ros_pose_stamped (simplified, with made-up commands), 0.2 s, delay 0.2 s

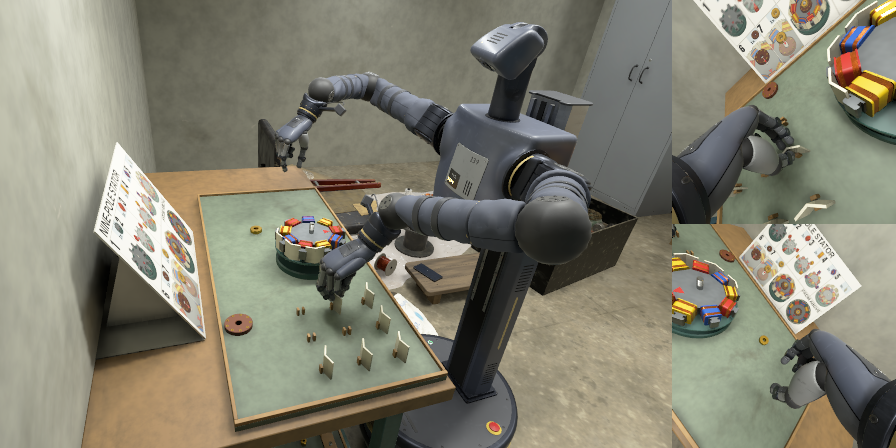R 481 -289 175, 0 0 -100, 92 39 0, 20, tips 15 22 124, 15 72 126, 6 44 74, -10 40 66, -21 39 59. L 497 141 57, 0 0 -100, -100 2 0, 7, tips 15 -36 124, 24 -59 125, 6 -58 125, -10 -40 66, -22 -39 60. Base. Camera 795 808 628, -34 -81 -48, -93 34 9
right_pose: {position: {x: 0.4805, y: -0.2891, z: 0.1748}, orientation: {x: -0.552, y: -0.834, z: -0.002, w: 0.001}}
right_gripper: {position: 0.0202}
right_thumb: {thumb_x: 0.0148, thumb_y: 0.0224, thumb_z: 0.1241}
right_index: {index_x: 0.0149, index_y: 0.0718, index_z: 0.1257}
right_middle: {middle_x: 0.0063, middle_y: 0.0435, middle_z: 0.0740}
right_ring: {ring_x: -0.0102, ring_y: 0.0402, ring_z: 0.0657}
right_little: {little_x: -0.0214, little_y: 0.0390, little_z: 0.0593}
left_pose: {position: {x: 0.4969, y: 0.1407, z: 0.0573}, orientation: {x: -0.699, y: 0.715, z: 0.000, w: 0.000}}
left_gripper: {position: 0.0073}
left_thumb: {thumb_x: 0.0148, thumb_y: -0.0358, thumb_z: 0.1244}
left_index: {index_x: 0.0242, index_y: -0.0586, index_z: 0.1252}
left_middle: {middle_x: 0.0063, middle_y: -0.0575, middle_z: 0.1254}
left_ring: {ring_x: -0.0100, ring_y: -0.0401, ring_z: 0.0663}
left_little: {little_x: -0.0216, little_y: -0.0395, little_z: 0.0597}
base: {forward: 0.0000, left: 0.0000, turn_left: 0.000}

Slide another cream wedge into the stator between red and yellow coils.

right_pose: {position: {x: 0.4805, y: -0.2893, z: 0.1749}, orientation: {x: -0.553, y: -0.834, z: -0.003, w: 0.001}}
right_gripper: {position: 0.0197}
right_thumb: {thumb_x: 0.0146, thumb_y: 0.0225, thumb_z: 0.1241}
right_index: {index_x: 0.0147, index_y: 0.0718, index_z: 0.1257}
right_middle: {middle_x: 0.0060, middle_y: 0.0431, middle_z: 0.0743}
right_ring: {ring_x: -0.0103, ring_y: 0.0403, ring_z: 0.0653}
right_little: {little_x: -0.0207, little_y: 0.0389, little_z: 0.0588}
left_pose: {position: {x: 0.4968, y: 0.1403, z: 0.0533}, orientation: {x: -0.699, y: 0.716, z: -0.001, w: 0.001}}
left_gripper: {position: 0.0000}
left_thumb: {thumb_x: 0.0148, thumb_y: -0.0436, thumb_z: 0.1245}
left_index: {index_x: 0.0235, index_y: -0.0504, index_z: 0.1254}
left_middle: {middle_x: 0.0063, middle_y: -0.0512, middle_z: 0.1254}
left_little: {little_x: -0.0215, little_y: -0.0395, little_z: 0.0598}
